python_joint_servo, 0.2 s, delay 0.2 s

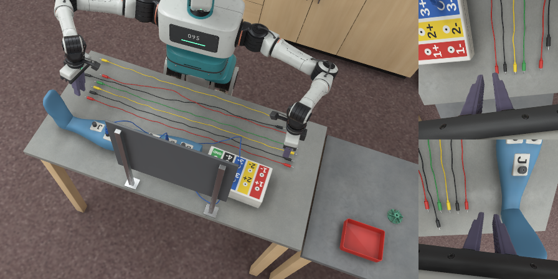R joints 115 71 -101 107 -85 100 -43, 427 -395 167, 7 -11 -99, 97 -20 9, 20. L joints 91 74 -75 94 -94 107 -74, 437 478 156, 3 9 -100, -100 4 -3, 19. Torso joints 315. Base. Camera 1198 262 1449, -48 -6 -87, -26 96 8
right.servo_j([2.011, 1.232, -1.762, 1.866, -1.492, 1.753, -0.744])
right.gripper.move(0.020)
left.servo_j([1.595, 1.295, -1.305, 1.641, -1.643, 1.860, -1.286])
left.gripper.move(0.019)
torso.move(0.315)
base.move(0.000, 0.000, 0.000)

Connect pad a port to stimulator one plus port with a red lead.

right.servo_j([1.922, 1.171, -1.915, 2.096, -1.710, 1.798, -0.561])
left.servo_j([1.480, 1.325, -1.421, 1.886, -1.931, 1.803, -1.121])
